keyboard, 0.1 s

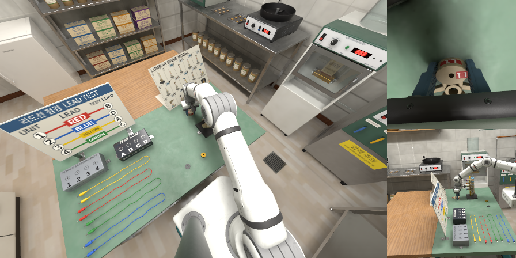R -21 741 567, 0 100 0, -94 0 -33, 43. Base. Head 52 60. Camera 754, 0 86 51, 100 0 0

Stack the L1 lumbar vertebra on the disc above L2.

> a1 r5 s1 x10
